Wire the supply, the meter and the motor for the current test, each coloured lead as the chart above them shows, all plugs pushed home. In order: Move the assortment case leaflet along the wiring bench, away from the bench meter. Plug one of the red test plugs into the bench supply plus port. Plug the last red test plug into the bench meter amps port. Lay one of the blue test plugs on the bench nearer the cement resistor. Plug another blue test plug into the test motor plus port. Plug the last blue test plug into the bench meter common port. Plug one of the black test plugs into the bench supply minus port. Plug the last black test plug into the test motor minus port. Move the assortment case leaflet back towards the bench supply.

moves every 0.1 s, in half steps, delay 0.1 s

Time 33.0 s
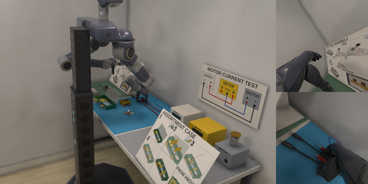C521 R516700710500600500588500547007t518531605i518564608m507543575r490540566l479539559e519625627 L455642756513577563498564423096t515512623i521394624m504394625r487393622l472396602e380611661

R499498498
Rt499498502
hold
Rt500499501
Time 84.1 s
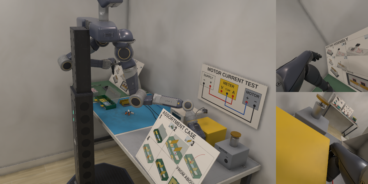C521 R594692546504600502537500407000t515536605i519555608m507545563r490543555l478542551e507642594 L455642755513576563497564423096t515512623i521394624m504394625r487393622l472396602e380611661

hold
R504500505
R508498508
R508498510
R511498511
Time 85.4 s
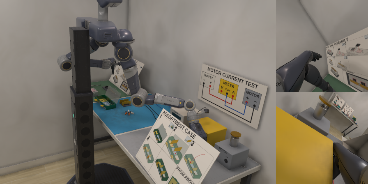C521 R597693548503600502536501407000t513537605i519556608m507545563r490543555l478542551e509641594 L454642755513576563498564423096t515512623i521394624m504394625r487393622l472396602e380611661

R516496517
R516496517
R516496517
hold
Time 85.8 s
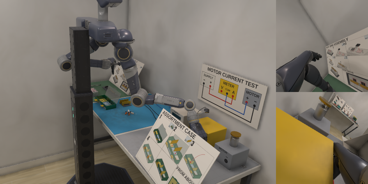C521 R597693548505600503536501407000t514537605i519556608m507545563r490543555l478542551e509641594 L454642755513576563498564423096t515512623i521394624m504394625r487393622l472396602e380611661

R515496515
hold
R515496515
hold
Rt505515492i503484490
R509496511t502505498i501494497
R503496507t500499500i500501500
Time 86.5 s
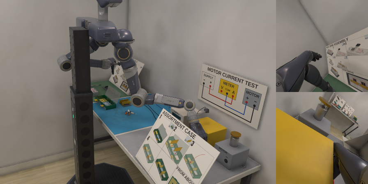C521 R597693548505600503537501407000t514537605i519556608m507545563r490543555l478542551e509641594 L454642755513576563498564423096t515512623i521394624m504394625r487393622l472396602e380611661

R500496506t500498500i500501500
R500496506t500497500i500502499
R500496506t500496500i500503499
Rt502491500i499509499m500499505r500498504l501498503
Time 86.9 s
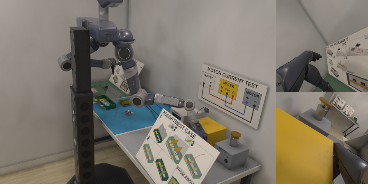C521 R597692548505600503537501407003t513534605i518559608m507545563r490543555l478542551e508642594 L455642755513576563498564423096t515512623i521394624m504394625r487393622l472396602e380611661

R500488504t503489501i498510499m500499506l500499503
R499476503t504490501i499505499m500500506r500498507l501498505
R496460500t504494501m500500506r500500504l500499503
R492448497i500498500m500500505r500500502
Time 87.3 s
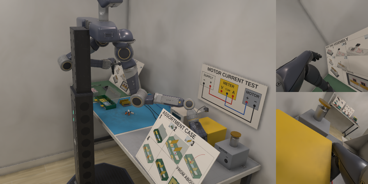C521 R596689549504600503538501407019t516522606i517568607m507544569r490541561l478540556e508642594 L455642755513576563498564423096t515512623i521394624m504394625r487393622l472396602e380611661

R484440492t502500500m500500504r500500502l500500502
R475442487t500505500
R474452485t499506500r500500502
R480464489r500500502l501500502
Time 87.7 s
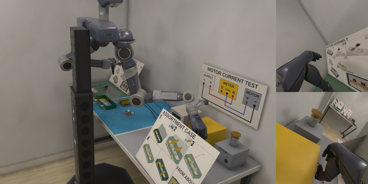C521 R593677547504600502537500407016t518524606i517567607m507544574r490541564l478540558e507642594 L455642755513576563498564423096t515512623i521394624m504394625r487393622l472396602e380611661

R489480494
Rr500499501
Rr500499501
hold
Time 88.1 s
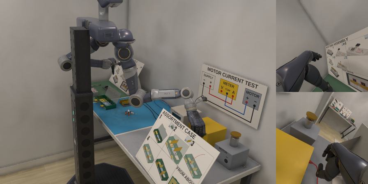C521 R591673545504600502537500407013t517527606i517567607m507544574r490540566l479539560e506642594 L455642755513576563498564423096t515512623i521394624m504394625r487393622l472396602e380611661

hold
Li499500500m500507500r500502500
Li497500500m500533494r500520501l501508504
Li495500500m501555473r501552487l503537506
Li495500500m502550457r502562457l507561486
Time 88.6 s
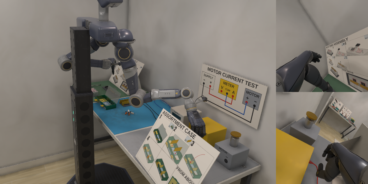C521 R591673545504600502537500407013t517527606i517567607m507544574r490540566l479539560e507642594 L455642755513576563498564423085t515512623i518395624m504429617r488419621l473409608e380611661

Lm502527461r502541447l506553460
Ll505526456
Lm500503492r501501488l501503474
Lm500501495r500500498l500500492
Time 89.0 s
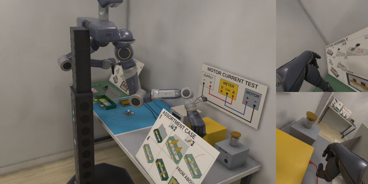C521 R591673545504600502537500407013t517527606i517567607m507544574r490540566l479539560e507642594 L455642755513576563498564423071t515512623i515395624m506457578r490460569l479462565e380611661

Lm500500496r500500498l500500498
L504500494t500495502i500511502r500500496l500500496
L527504476497506499500t500488501i500518498r500500497
L552506454493512499500i500516496
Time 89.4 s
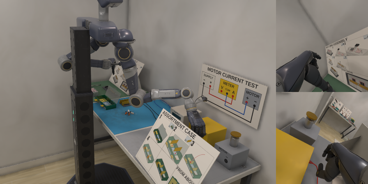C521 R591673545504600502537500407013t517527606i517567607m507544574r490540566l479539560e507642594 L457643753515577562496563423060t515507624i515406625m506456574r490460566l479461560e381612662

L571510437488514498500t500489499i500512487
L584512426488518498500t500490494i501511485
L587512424487522499500t500488487i501510488e520538533
L587514424485522500500t500489484i501510495e528546536
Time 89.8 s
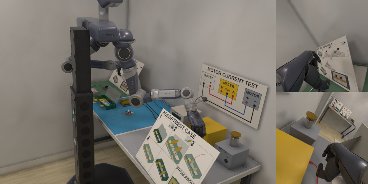C521 R591674545504600502537500407013t517527606i517567607m507544574r490540566l479539560e507642594 L476645737523582553486556419036t516491619i516423609m506456574r490460566l479461560e384618667

L589514423485524500500t501489488i501509499
L589514423483524501500t501489494i500505500
L588516421484524503500t501490498i500504500
L587518424484526503500t500497499
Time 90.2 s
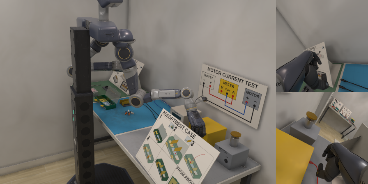C521 R591673545504600502537500407013t517527606i517567607m507544574r490540566l479539560e507642594 L497649719530588538471546416018t517477607i517431608m506457574r490460566l479461560e395630673

L587518424482528503500i500502500
L587518424482528503500t500499500
L588520426483526505500t501497500i500501500
L588520426483526505500
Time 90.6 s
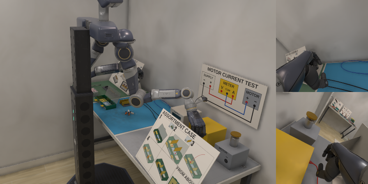C521 R591673545504600502537500407013t517527606i517567607m507544574r490540566l479539560e507642594 L517654701533592520452534419015t517475606i517433608m506457574r490460566l479461560e413641679

L590522425483526507500t500498499i500504499m500500499r500500499l500500499
L587524424483526507500t500499500i500501500m500499500r500499500l501500500
L587526424483526507500t500497500i501503499m500500499r500500499l500500499
L588530426486526508500t500499500i500499500m500500501r500500501l500500501
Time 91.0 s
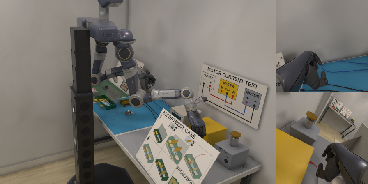C521 R591674545504600502537500407013t517527606i517567607m507544574r490540566l479539560e506642594 L537660683529596502435521427012t517473606i518435608m506456574r490460566l479461559e435646686

L587534429486526508500
L584538427486524508500t500501500
L584544427486522508500
L582552433488520507500i500499500
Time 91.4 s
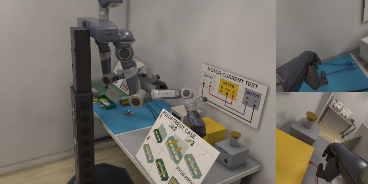C521 R591674545504600502537500407013t517527606i517567607m507544574r490540566l479539560e506642594 L557669666521597488421509439012t517473606i518434607m506457574r490460566l478461560e457643690

L571562442490518508500l500500499
L556566453490516507500
L535562470491512504500
R496496502 L514552487494508502500
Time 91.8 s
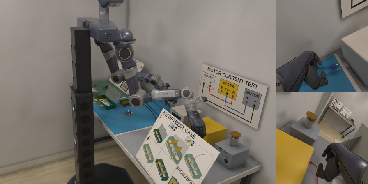C521 R591674545504600502537500407013t517527606i517567607m507544574r490540566l479539560e506642594 L570683655513597480414501449013t517473606i518433607m506457574r490460566l478461559e471639690

L503528497
hold
L496500502
hold
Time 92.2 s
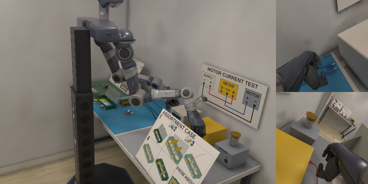C521 R591673545504600502537500407013t517527606i517567607m507544574r490540566l479539560e506642594 L571687654512597479413500450013t517473606i518433607m506457574r490460566l478461559e471639689

hold
L498498501500502500500
L497498503
L495498504
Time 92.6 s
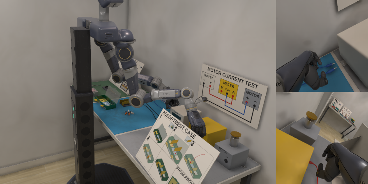C521 R591673545504600502537501407013t517527606i517567607m507544574r490540566l479539560e506642594 L571687655512597479413500451013t517473606i518433607m506457574r490460566l478461559e471639690

hold
hold
L497504499500498500500
L499520492500496500500t500498500i500501500
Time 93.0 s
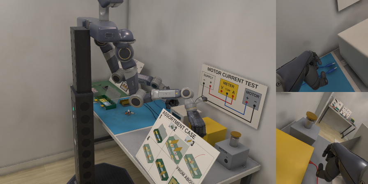C521 R591673545504600502537500407013t517527606i517567607m507544574r490540566l479539560e506642594 L570687655512597479413500450013t517473606i518433607m506457574r490460566l478461559e471639689

L501538487500494500500t501493498i501507498m500500498r500499498l501500499
L502542484500492500500t500498500i500502500m500500499r500500499l501500500
L500538485499492498500t501493498i501507498m500500498r500500498l501500499
L499530492t500501501i500499501m500500501r500500501l500500501
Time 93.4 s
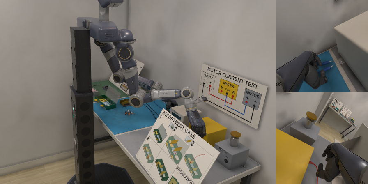C521 R591673545504600502537501407013t517527606i517567607m507544574r490540566l479539560e506642594 L571696651513597480416500446006t518468605i518437607m506457573r490460565l479461559e473638687

L498520496t500499499i500503499m500500501r500499500l500499500
L498510496t499503501i499497501r500500501l500500501
L494506496
L489504494
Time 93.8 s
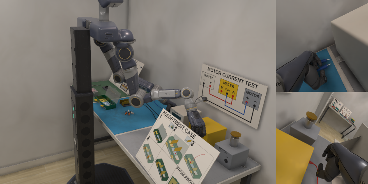C521 R591673545504600502537500407013t517527606i517567607m507544574r490540566l479539560e506642594 L571699650514597480416500445007t517469606i518437607m506457574r490460566l479461559e474638686

L484504492t500501501i499499502
L483506490i500500501
L483508490i500500501
L485510491
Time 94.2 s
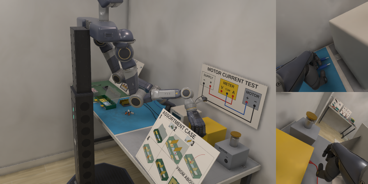C521 R591673545504600502537500407013t517527606i517567607m507544574r490540566l479539560e506642594 L568699648514597480416501445008t517470606i518436608m506457574r490460566l479461560e472638686

L491510493
L494506496
Li500501500
L496504500
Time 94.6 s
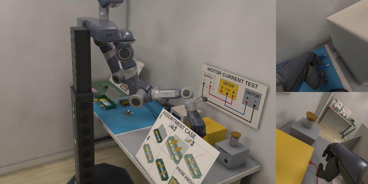C521 R591673545504600502537500407013t517527606i517567607m507544574r490540566l479539560e506642594 L567701647514597480416500445008t517469606i518436608m506457574r490460566l479461560e471639685

Li500501499
hold
hold
hold
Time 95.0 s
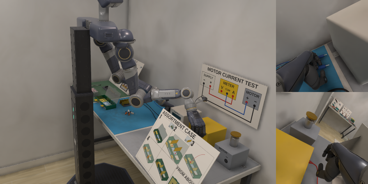C521 R591673545504600502537500407013t517527606i517567607m507544574r490540566l479539560e506642594 L567701647514597480416500446007t517469606i518437607m506457574r490460566l479461560e472639685

Lt500497501i500504501
Lt500496501
Li500505500
Lt500497500i501505500
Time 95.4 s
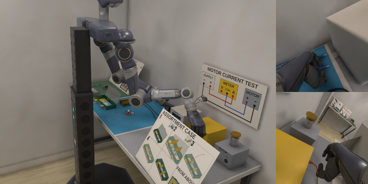C521 R591673545504600502537500407013t517527606i517567607m507544574r490540566l479539560e506642594 L567701647514597479416500446003t517466606i518440608m506457574r490460566l479461560e472639685

Li501505500
Lt501499499i501503498
Lt501490494i502510493m500500498r500500498l500500498
Lt502483489i503516488m500500497r500500497l501500497
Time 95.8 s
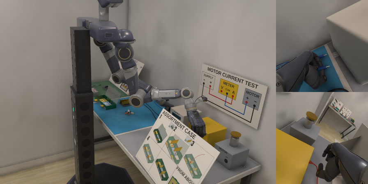C521 R591673545504600502537500407013t517527606i517567607m507544574r490540566l479539560e506642594 L567701647513597480416500445000t518465605i519443607m506457573r490460566l479461559e472639685

Lt502481488i503517488m500500497r500500497
Lt502480489i503518489m500500497r500500497l501499497
Lm500500497r500500497
Li503518489m500500497r500500497l500500498
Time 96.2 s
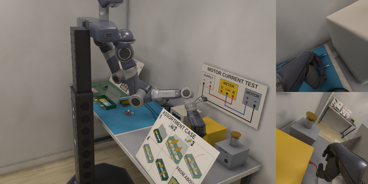C521 R591673545504600502537500407013t517527606i517567607m507544574r490540566l479539560e506642594 L567701647513597480416500446000t518464605i519444607m506457569r490460562l479460555e472639685

Lm500500497r500500497l500500498
L496496502
L494470502t503481488m500500497r500499497l500499498
L489438500500504500500t502483489i503517489m500500497l500499498
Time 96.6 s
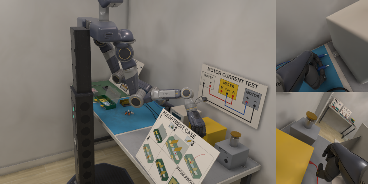C521 R591673545504600502537501407013t517527606i517567607m507544574r490540566l479539560e506642594 L567699647513597480416500445000t518464605i519444607m506456566r490460558l479460553e471639685

L480426498503526501500t502487492i503513492r500499498l500499498
L469430498506548504500t502488493i502512493m500499498
L461438499508560503500t502486492i503514492r499499499l500499499
L456450499510564502500t502483490i503516490m500499499
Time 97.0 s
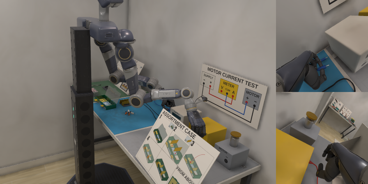C521 R591673545504600502537501407013t517527606i517567607m507544574r490540566l479539560e506642594 L560683647505598481404500474000t518464605i519444607m506456563r490459556l478459551e464642690

L453462496509566501500t502481488i503518488r499498499
L448470496509566501500i504518488
L446476495509564501500
L444484495508564499500
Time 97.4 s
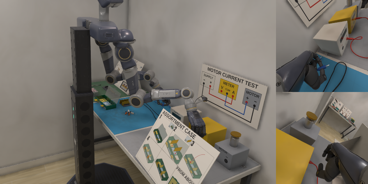C521 R591673545504600502537501407013t517527606i517567607m507544574r490540566l479539560e506642594 L549676646497599487403500523000t518464605i519444607m506455563r490457556l478458551e457643693

L442492496507566497500
L440498497507566497500
L440508497507564497500
L440516497507564495500
